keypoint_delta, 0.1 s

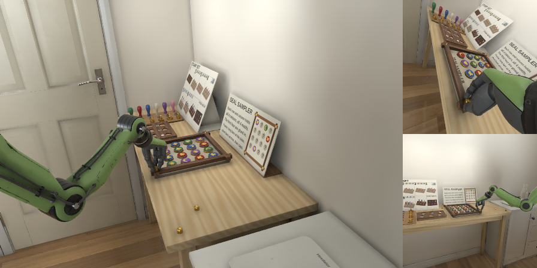R -201 514 956, 0 100 -1, 45 1 89, 7, tips 15 34 125, 23 56 125, 5 56 126, -10 43 56. Base. Camera 561, -3 39 92, 100 7 0

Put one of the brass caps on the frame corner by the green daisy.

R500500500504499506497499493t500499500i500499500m500499500r500500500 B500500500
